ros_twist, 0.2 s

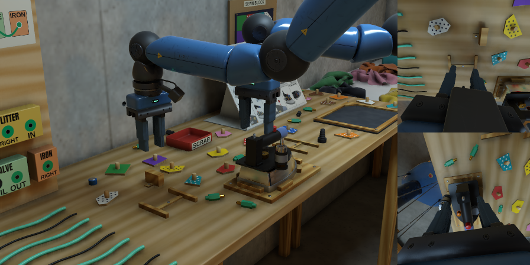R 458 208 172, 0 -1 -100, 98 21 0, 55. L 595 420 142, 0 0 -100, 0 -100 0, 33. Base. Camera -305 1007 536, 73 -60 -33, -64 -77 -2

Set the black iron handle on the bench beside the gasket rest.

right_twist: {linear: {x: -0.009, y: 0.036, z: 0.006}, angular: {x: 0.00, y: 0.00, z: -0.11}}
right_gripper: {position: 0.055}
left_twist: {linear: {x: 0.000, y: 0.000, z: 0.000}, angular: {x: 0.00, y: 0.00, z: 0.00}}
left_gripper: {position: 0.033}
cmd_vel: {linear: {x: 0.000, y: 0.000}, angular: {z: 0.00}}
